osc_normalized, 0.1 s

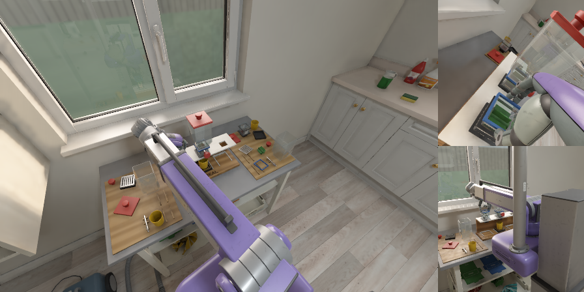R 636 -53 240, 4 0 -100, -10 -99 0, 55, tips 15 11 122, 24 81 123, 6 82 123, -8 30 75, -18 32 68. Base. Camera 22 124 874, 58 -41 -71, -58 -82 0

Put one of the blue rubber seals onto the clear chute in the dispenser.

[0.002, 0.000, -0.009, 0.000, 0.000, 0.000, -0.14, 0.000, 0.000, 0.000, 0.000, 0.000, 0.000, 0.000, 0.000, 0.000, 0.000, 0.000, 0.000, 0.000, 0.000, 0.000, 0.000, 0.000, 0.000]
